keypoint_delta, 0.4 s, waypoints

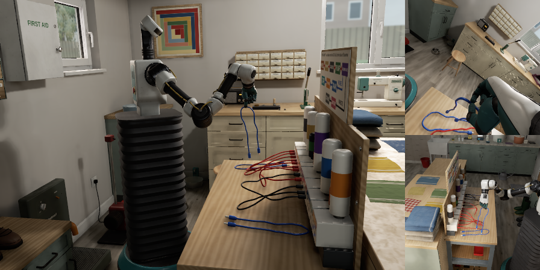R 224 270 1798, 0 100 0, 20 0 98, 0, tips 17 37 106, 19 51 108, 7 45 63, -10 43 56, -22 41 51. Base. Camera 593, -1 22 98, 100 4 0

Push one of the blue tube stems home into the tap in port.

R500500500499500496501500505t504527480i506475478m500500500r499499500l500500500 B500500500
